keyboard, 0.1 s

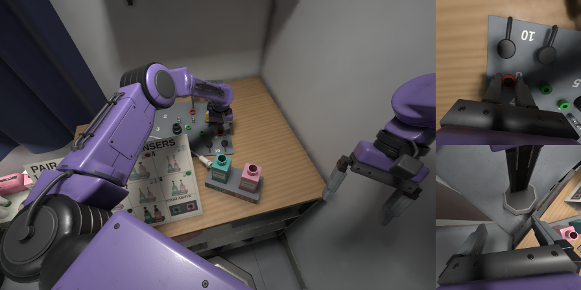R 274 388 135, -22 88 -42, -89 0 46, 94. L 11 675 562, 0 100 0, -100 0 -5, 30. Base. Head 28 54. Camera 700, 0 81 59, 100 0 0

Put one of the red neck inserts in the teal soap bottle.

L> r7 x5
